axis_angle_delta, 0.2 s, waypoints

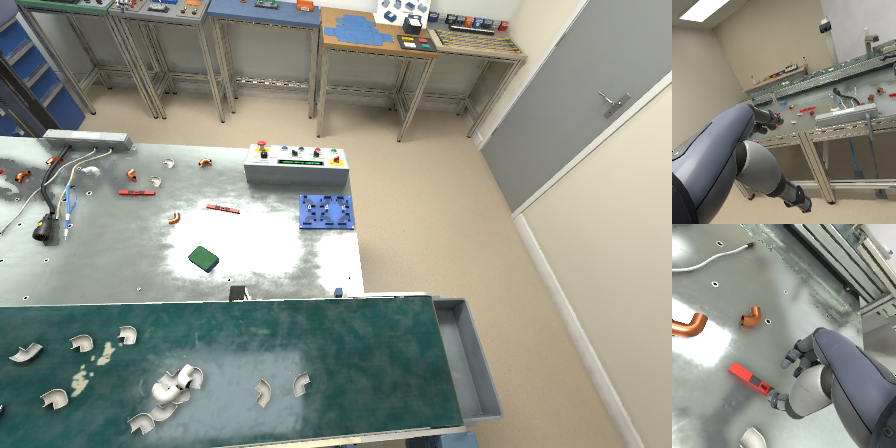R 100 -570 84, 0 4 -100, -3 -100 -4, 20, tips 15 23 124, 15 71 125, 6 44 74, -10 40 66, -22 39 60. L 501 220 328, -11 -57 -82, -37 78 -50, 96, tips 15 12 123, 21 -106 124, 4 -106 125, -13 -107 122, -28 -104 102. Base. Camera 1359 -1476 1011, 14 55 -83, 99 -7 13

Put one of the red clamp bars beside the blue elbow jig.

right position: -1.1 -0.2 -2.4; rotation: -0.51 0.06 -0.86 3.2; gripper: 2.0; thumb: 0.0 0.0 0.0; index: 0.0 0.0 0.0; middle: 0.0 0.0 -0.1; ring: 0.0 0.0 0.0; little: 0.0 0.0 0.0
left position: 0.0 0.0 0.0; index: 0.0 0.0 0.0; middle: 0.0 0.0 0.0
base: 0.0 0.0 0.0
